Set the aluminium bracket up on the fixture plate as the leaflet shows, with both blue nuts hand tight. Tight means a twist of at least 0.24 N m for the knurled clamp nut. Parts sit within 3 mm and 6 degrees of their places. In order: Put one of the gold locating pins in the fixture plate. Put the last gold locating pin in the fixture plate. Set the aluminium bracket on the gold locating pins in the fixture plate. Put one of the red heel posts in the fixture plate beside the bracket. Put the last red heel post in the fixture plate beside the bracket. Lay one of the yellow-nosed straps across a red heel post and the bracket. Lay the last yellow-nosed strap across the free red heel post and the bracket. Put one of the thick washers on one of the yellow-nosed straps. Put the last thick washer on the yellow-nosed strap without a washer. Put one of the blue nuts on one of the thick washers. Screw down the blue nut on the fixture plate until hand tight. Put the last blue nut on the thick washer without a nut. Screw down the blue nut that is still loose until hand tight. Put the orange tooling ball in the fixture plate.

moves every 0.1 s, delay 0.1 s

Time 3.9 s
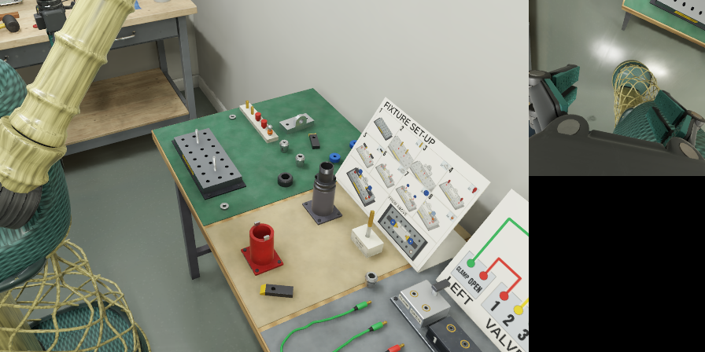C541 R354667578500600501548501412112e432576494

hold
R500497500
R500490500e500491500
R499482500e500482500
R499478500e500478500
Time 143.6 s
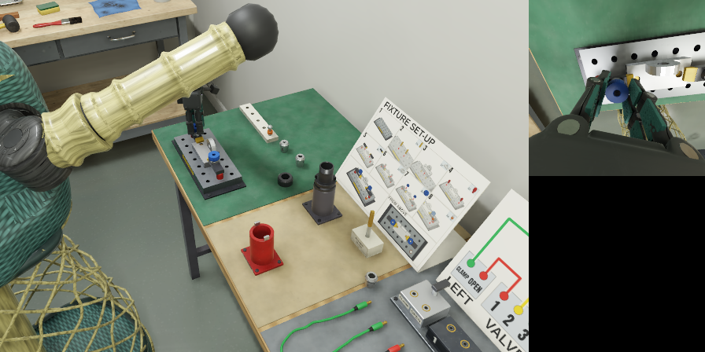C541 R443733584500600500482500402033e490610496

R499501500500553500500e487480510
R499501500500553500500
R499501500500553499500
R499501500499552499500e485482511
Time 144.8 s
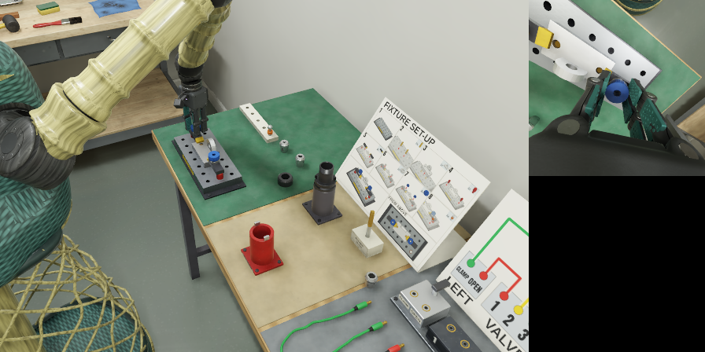C541 R443733584500600501450499587033e467584510

R498500500499555499500
R498500500499555499500e463480522
R499500500499555500500
R499500500499543500500
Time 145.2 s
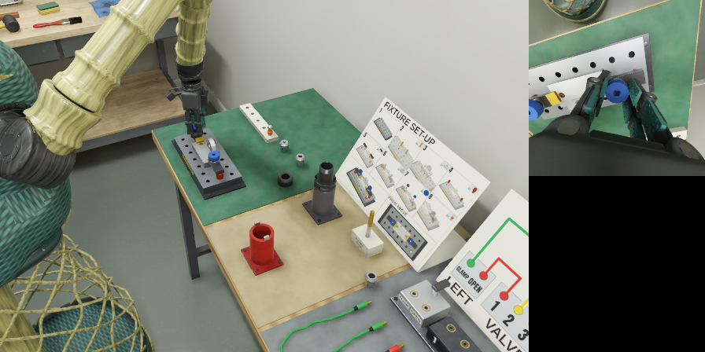C541 R443733584500600501530500595033e453576518

R499500500499521499500
hold
hold
R499500500500499500514
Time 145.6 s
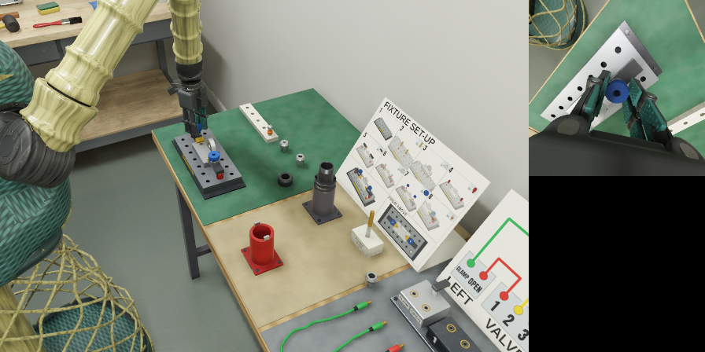C541 R443733584500600500557500583033e449574521

R499500500500499500508
hold
R500500500
R500500500500497500500
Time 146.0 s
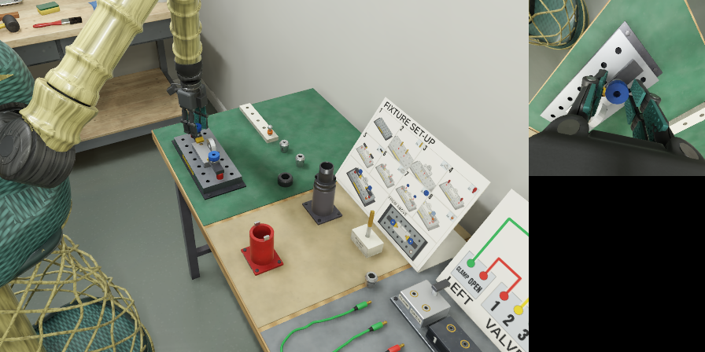C541 R442733584500600500556500583041e449574521

R500500500500478501500
R500500500500457501500e528513485
R500500500500448501500
R500500500500447500500
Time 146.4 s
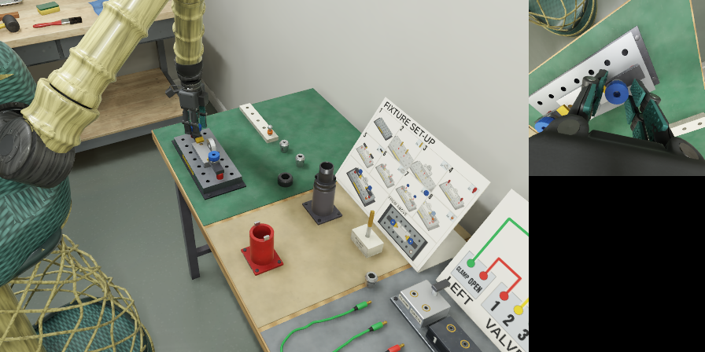C541 R443734584500600500516500599041e459579516

R499500500500448500500
R499500500500448501500
R500500500500448501500e527521484
R501500500500447501500
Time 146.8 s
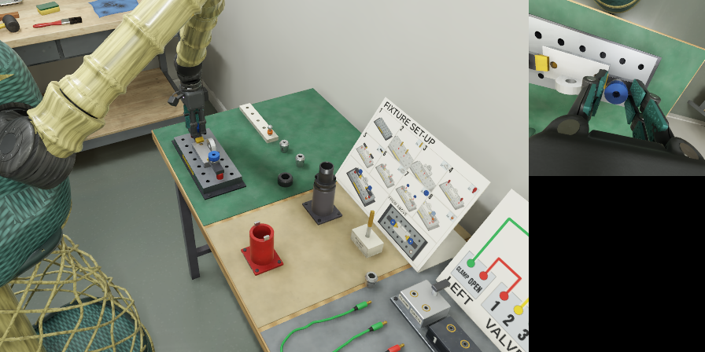C541 R443733584500600500440500580041e472588508

R499500500500447500500
R499500500501447500500
R499500500500447501500
R500500500500447501500e515518491
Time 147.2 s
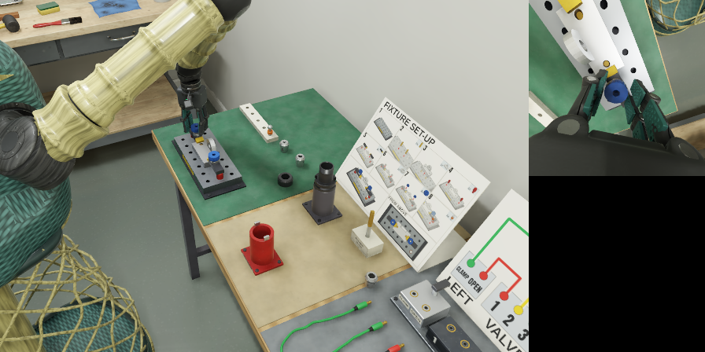C541 R443733584501600500403501522041e479595504

R500500501500447501500
R499500500500447501500
R499500500500447500500
R500501500500448500500
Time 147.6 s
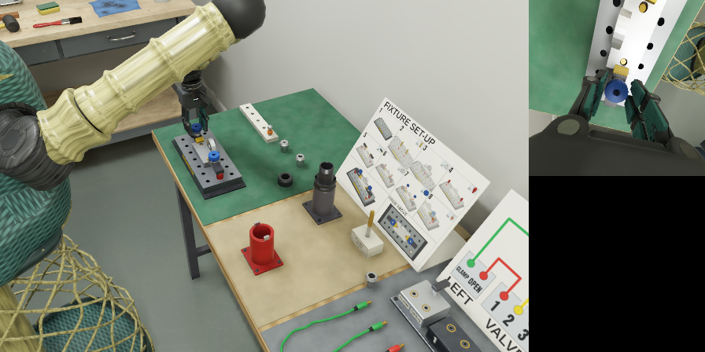C541 R443733584500600500416500445041e486603500

R500500501500449501500
R499500500500449501500
R500500500500449500500
R499500500500449500500
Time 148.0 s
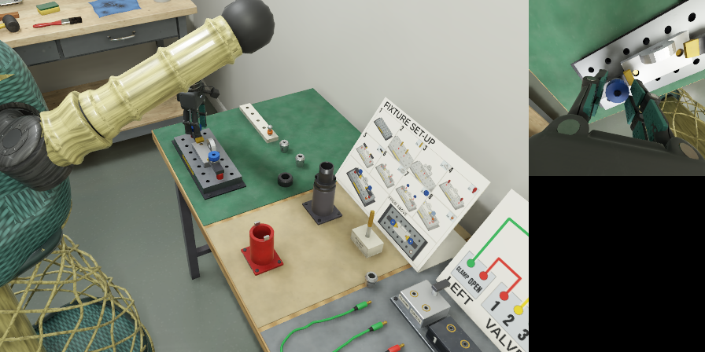C541 R443734584500600500490500401041e491610496

R499500500500450501500
R500500500500450501500
R500500500500450500500
R499500501500449500500
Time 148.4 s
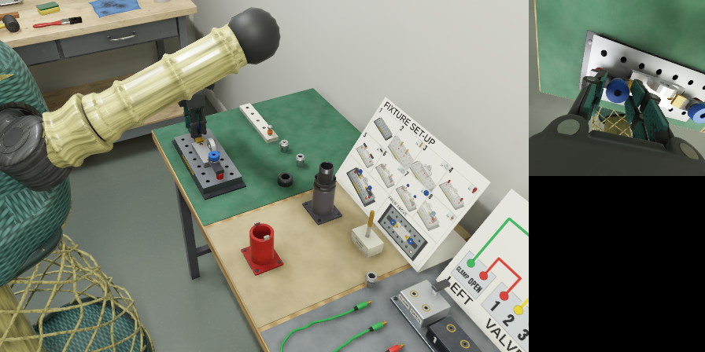C541 R443734584500600500561500421041e493615494

R499500500500449500500
R500500500500450501500
R500500500500462501500
R500500500500482500500
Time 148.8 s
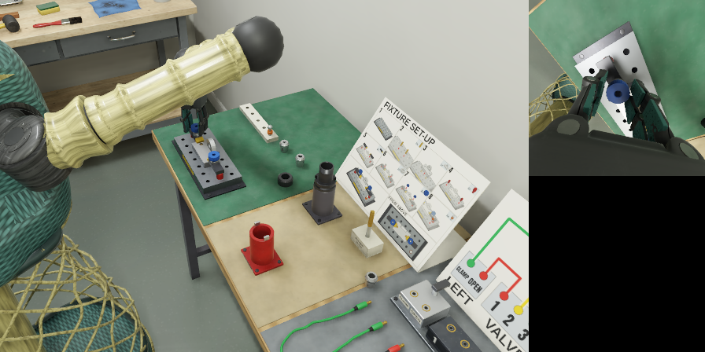C541 R443734584500600500599500483041e495619493

hold
hold
R499499500500500500483
R500500500
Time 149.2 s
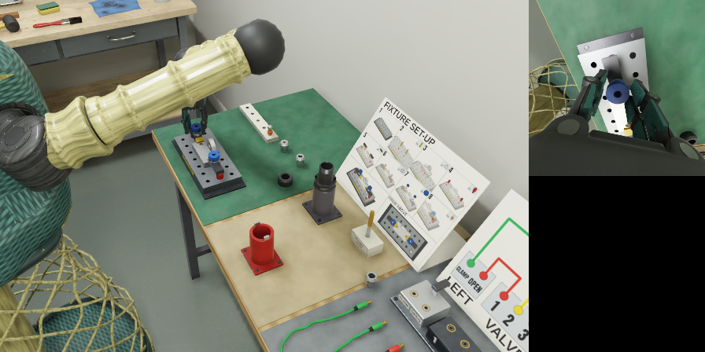C541 R443734584500600500600500492041e495619493

R500500500
hold
hold
hold
R499500500500512500500
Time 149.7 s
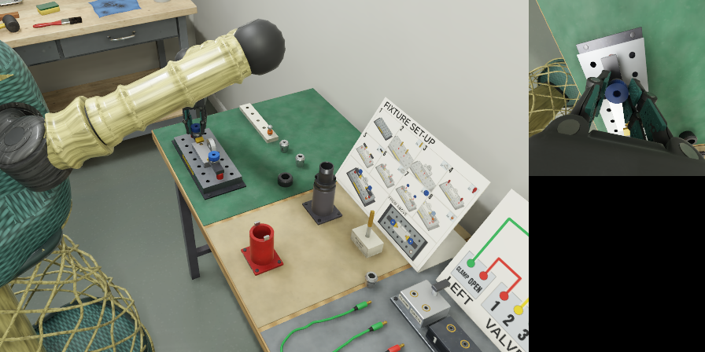C541 R443734584500600500600500492033e495619493

R499500500500532500500
R498500500500547500500
R498500500500551500500
R498500500500552500500
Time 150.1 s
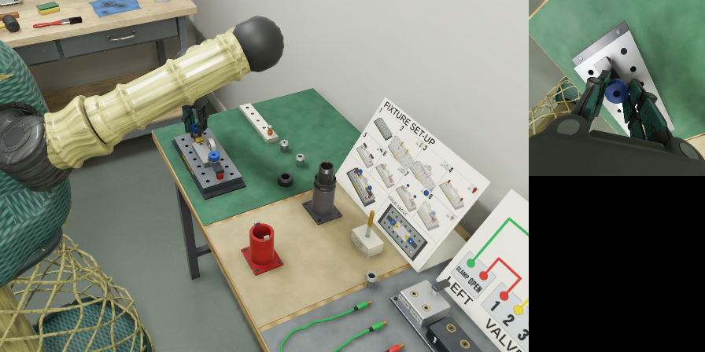C541 R443734584500600500583500444033e494616494

R498500500500552499500
R498500500500552499500
R498500500500552500500
R498500500500552500500
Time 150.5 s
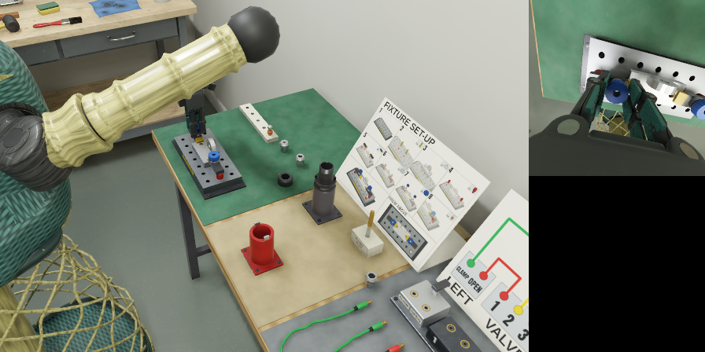C541 R443734584501600500520500402033e491611496

R498500500500552500500
R498500500500552500500
R498500500500552500500
R498500501500551500500e489485508
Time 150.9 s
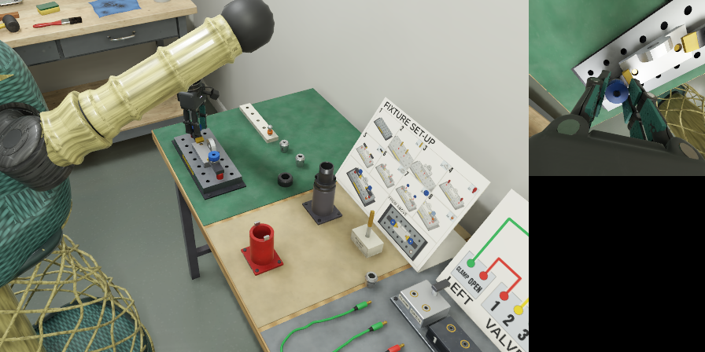C541 R443734584500600500453500412033e489607497

R498500501500552500500
R498500501500552500500
R499500500500553500500
R499500500500554500500
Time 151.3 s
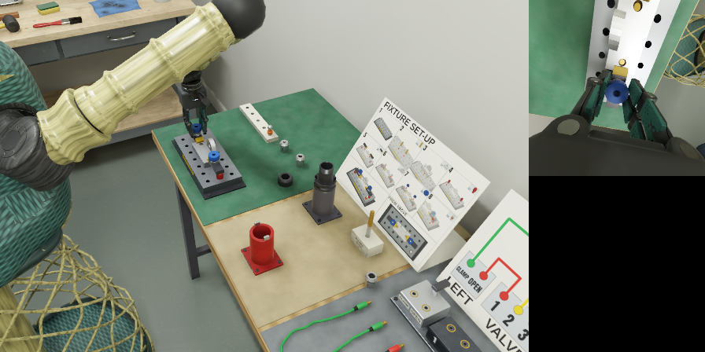C541 R443734584500600500402500479033e483599501

R499500500500555499500e481479513
R499500500500554499500
R499500500499554499500
R499500500499554499500e475478516
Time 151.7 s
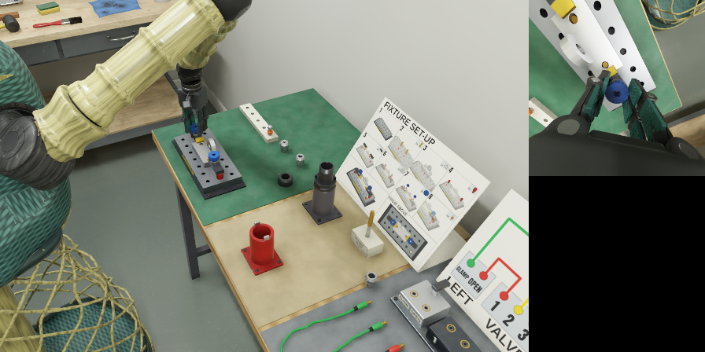C541 R443734584500600500413500549033e477593505

R499500500500554499500
R499500500500554499500
R499500500499554499500e467477520
R499499500499554499500
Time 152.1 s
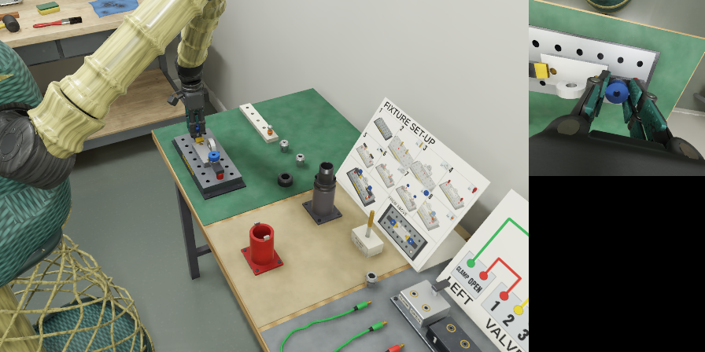C541 R443734584500600501487499599033e463581513

R499499500499554499500
R499499500499554499500
R499499499499554499500
R499499499499552499500
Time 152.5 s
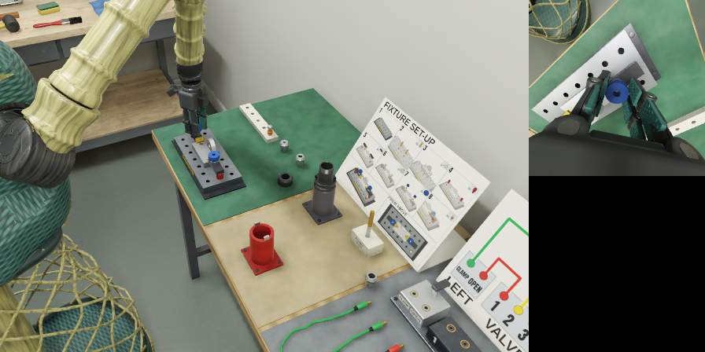C541 R443734584500600501564500577033e448574521

R499499499499536499500
hold
R499499499499502500500
hold
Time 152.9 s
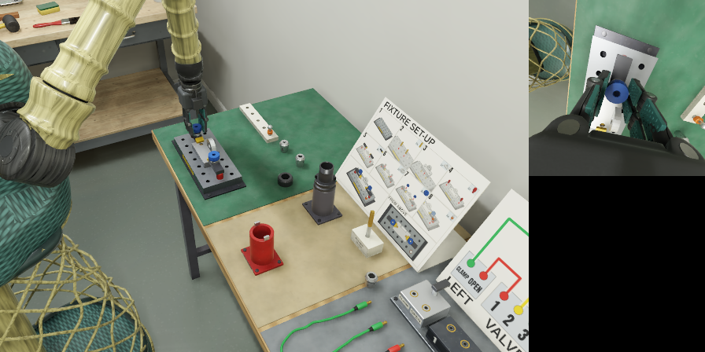C541 R443734584500600501590500544033e442572525

R499499499499500500514
R499499499499499500508
hold
hold
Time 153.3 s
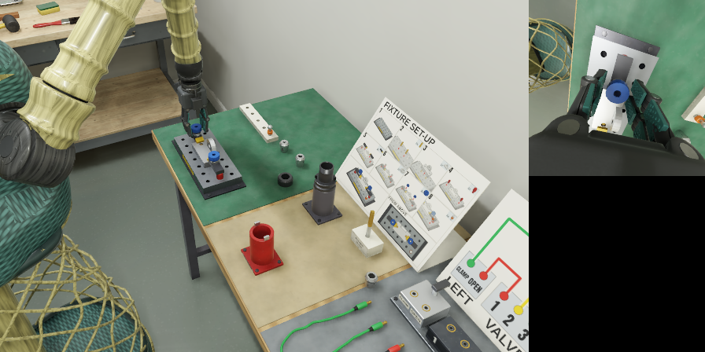C541 R442734584500600500590500544043e442572525

R500500501500499500500
R500500501500482500500e509503495
R500500500500460501500
R500500499500449501500
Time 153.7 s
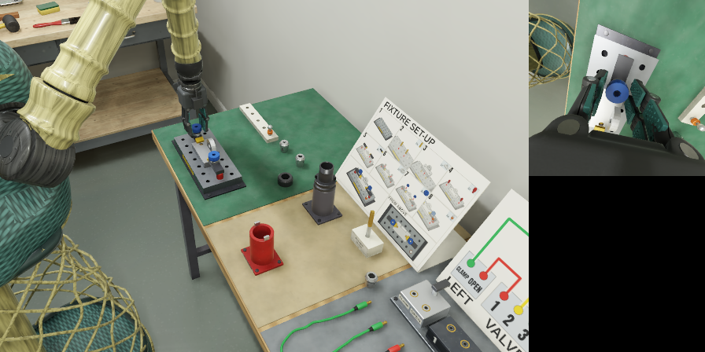C541 R442733584500600500580500561041e447574522

R501500499500447500500
R500500500500447500500e532516483
R499500501500448501500
R499500501500447501500
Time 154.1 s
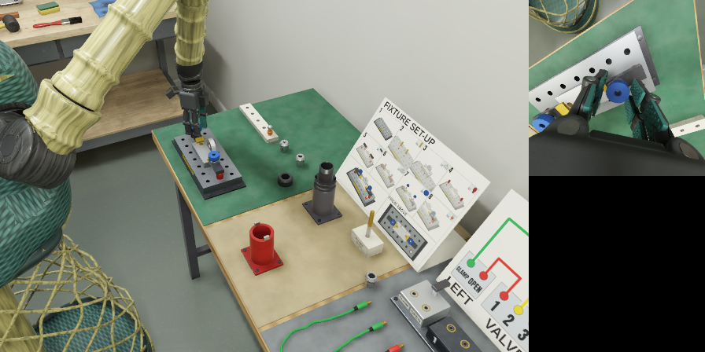C541 R443733584500600500512500599041e462581514

R500500500500447501500e529520483
R500500500500447501500
R499500500501448501500
R499500500501448500500
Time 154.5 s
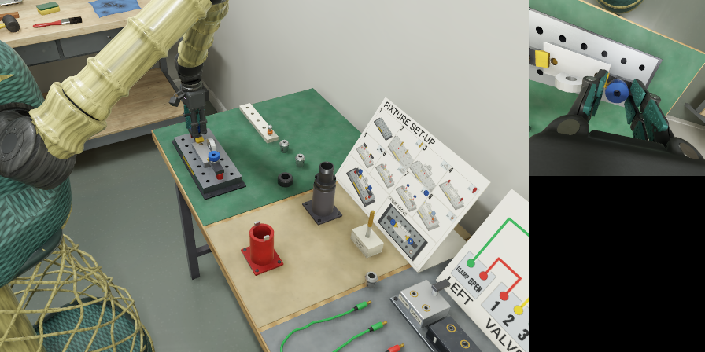C541 R443733584500600500437500577041e475590506

R500500500500447500500
R500500500500447501500
R499500501500447501500e515518491
R500500500500448500500
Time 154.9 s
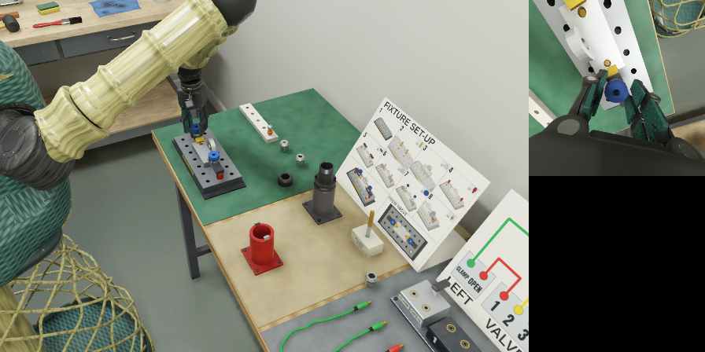C541 R443733584500600500402500518041e481597502

R500500500500448500500
R499500500500447501500
R499501500500447501500
R500500500500447501500
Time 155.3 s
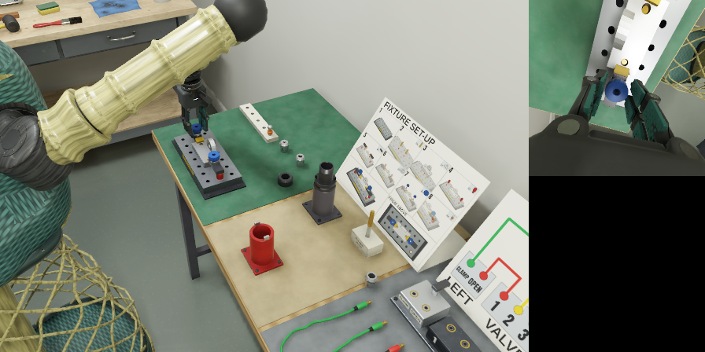C541 R443734584500600500425500434041e488606498

R499500500500447500500
R500500500500448500500
R499500501500449501500
R500500500500450501500
